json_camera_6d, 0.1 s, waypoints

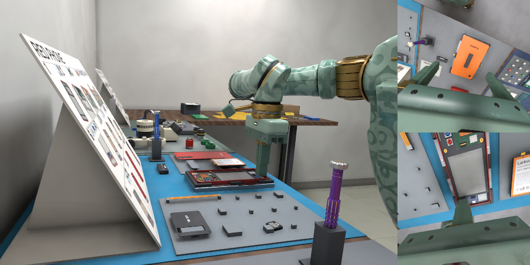R 143 85 637, -4 98 18, -26 -18 95, 0. L 232 -29 147, -4 98 18, 40 18 -90, 110. Base. Camera 221, 5 -98 -18
{"right": {"position": [0.143, 0.085, 0.637], "rotation": [-0.964, 0.007, -0.266, -0.263, -0.183, 0.947], "gripper": 0.000}, "left": {"position": [0.232, -0.029, 0.147], "rotation": [0.914, -0.032, 0.405, 0.404, 0.179, -0.897], "gripper": 0.110}, "base": [0.000, 0.000, 0.000]}

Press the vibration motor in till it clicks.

{"right": {"position": [0.144, 0.103, 0.640], "rotation": [-0.965, 0.006, -0.263, -0.260, -0.181, 0.948], "gripper": 0.000}, "left": {"position": [0.231, -0.029, 0.147], "rotation": [0.914, -0.031, 0.405, 0.404, 0.179, -0.897], "gripper": 0.110}, "base": [0.000, 0.001, 0.000]}
